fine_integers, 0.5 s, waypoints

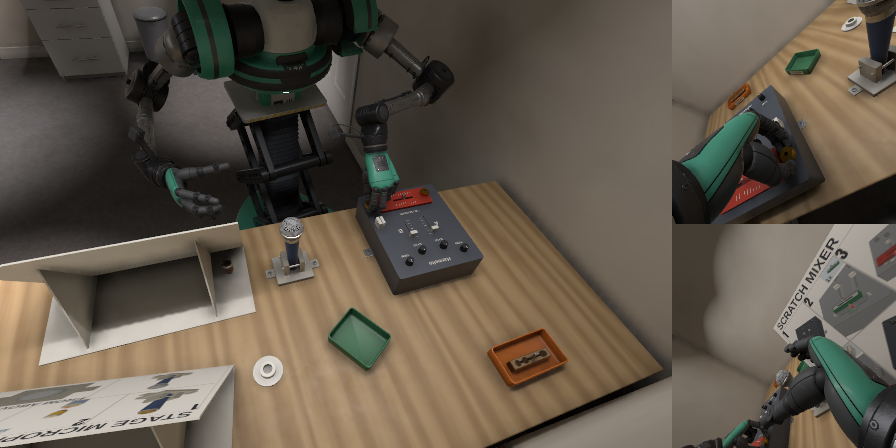R 393 -299 213, 45 88 16, 89 -46 0, 96, tips 15 -12 123, 21 106 124, 4 106 125, -13 107 122, -28 104 102. L 487 50 92, 1 -1 -100, -98 18 -1, 18, tips 15 -29 124, 23 -63 125, 6 -62 125, -10 -40 65, -22 -39 59. Base. Camera 978 -385 744, -54 37 -76, 48 87 8
39311,-29899,21262,-14000,-8574,-16527,9600,1493,-1202,12307,2112,10563,12425,394,10632,12533,-1255,10667,12163,-2812,10436,10223,48668,5009,9175,-20129,24061,-225,1822,1539,-2908,12402,2335,-6255,12517,592,-6205,12517,-970,-4001,6462,-2150,-3920,5860,0,0,0

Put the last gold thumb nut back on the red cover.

39313,-29897,21265,-13996,-8573,-16531,9600,1492,-1200,12307,2113,10562,12425,393,10631,12533,-1256,10666,12164,-2813,10435,10223,48685,5021,10587,-20130,24060,-226,247,1639,-4108,12102,2335,-5755,12417,592,-5605,12317,-962,-3992,5880,-2087,-3949,5401,-4,-1,3
